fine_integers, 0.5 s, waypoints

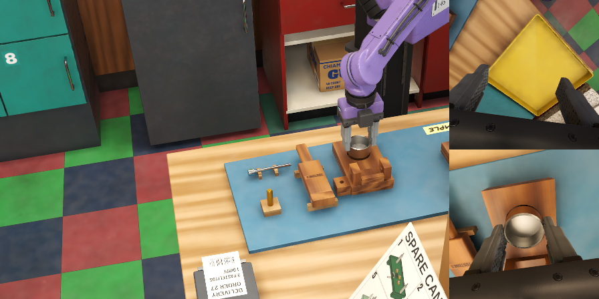R 270 -536 958, 0 0 -100, 50 87 0, 52. L 478 -79 1150, 0 0 -100, 0 100 0, 94. Base. Camera 1167 -1580 2114, -62 45 -65, 65 76 -9
26974,-53614,95804,-8039,-30320,-60,5228,47754,-7949,114956,-1,-31415,-8,9400,0,0,0

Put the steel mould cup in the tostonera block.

26954,-53606,94365,-8036,-30322,-61,4226,47752,-7922,114955,0,-31417,-3,9400,10,0,-1
